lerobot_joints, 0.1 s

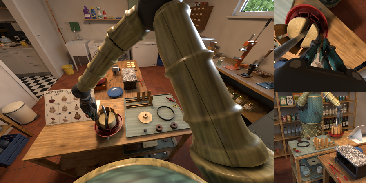R joints 133 -9 51 107 -46 -44 61, 546 228 204, 0 0 -100, -32 95 0, 8. Torso joints 664. Base. Head -8 40. Camera 135 -12 742, 76 -11 -64, -14 -99 0
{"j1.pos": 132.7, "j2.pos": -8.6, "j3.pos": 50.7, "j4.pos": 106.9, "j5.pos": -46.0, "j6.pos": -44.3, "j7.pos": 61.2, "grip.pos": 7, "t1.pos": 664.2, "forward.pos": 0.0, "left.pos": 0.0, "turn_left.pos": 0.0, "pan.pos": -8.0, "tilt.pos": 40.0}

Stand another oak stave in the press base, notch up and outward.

{"j1.pos": 132.5, "j2.pos": -8.9, "j3.pos": 50.3, "j4.pos": 106.9, "j5.pos": -46.2, "j6.pos": -43.8, "j7.pos": 61.4, "grip.pos": 0, "t1.pos": 664.2, "forward.pos": 0.0, "left.pos": 0.0, "turn_left.pos": 0.0, "pan.pos": -7.8, "tilt.pos": 40.0}
